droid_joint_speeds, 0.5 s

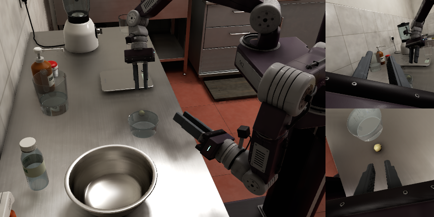R joints 27 66 71 38 64 60, 496 -246 81, 5 59 -81, 94 -29 -15, 23. L joints 35 72 114 87 100 -32, 442 140 212, 54 -82 17, -71 -56 -43, 34. Torso joints 799. Camera 672 862 786, -19 -79 -59, -98 21 2

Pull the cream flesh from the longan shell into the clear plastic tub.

[-0.01, 0.01, 0.01, 0.00, -0.03, -0.02, 0.79, -0.02, 0.02, -0.04, 0.01, 0.01, 0.00, 0.69, 0.000]
